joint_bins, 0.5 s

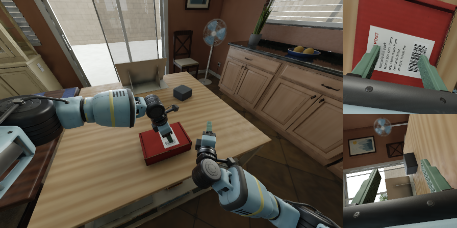R joints 56 27 -60 120 138 89 -23, 542 -169 151, 95 -29 -14, -16 -6 -98, 70. L joints 117 18 -104 85 89 -61 -1, 564 17 94, 12 -24 -96, -93 -37 -3, 66. Torso joints 389. Base. Head 0 42. Camera 204 0 559, 74 0 -67, 0 -100 0

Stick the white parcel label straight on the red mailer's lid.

128 128 128 128 128 127 128 162 124 128 127 128 124 131 130 154 128 128 128 128 128 128
